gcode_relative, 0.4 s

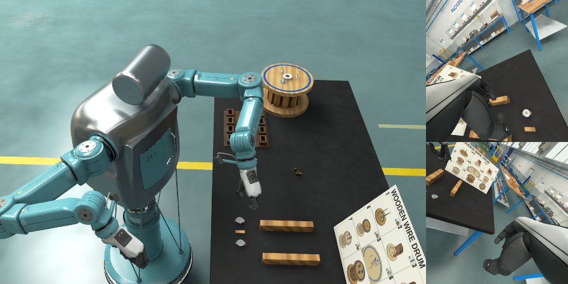R 364 -416 1105, 0 1 -100, 100 -1 0, 26, tips 16 18 124, 15 75 125, 6 43 74. L 528 -26 1049, -6 -5 -100, -86 51 3, 20, tips 17 -22 106, 17 -71 108, 6 -44 74. Base. Camera 840 -828 2157, -35 63 -69, 86 51 2

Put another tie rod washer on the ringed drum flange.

T1 G91 G1 X0.0 Y0.0 Z0.0 A0.0 B0.0 C0.0 S25.3
T2 G91 G1 X1.6 Y-3.8 Z-18.8 A0.3 B-0.5 C0.7 S22.1
T2 M100 (thumb) 0.1 0.9 0.0
T2 M100 (index) 0.0 -1.9 0.1
M100 (base) 0.0 -0.4 0.0
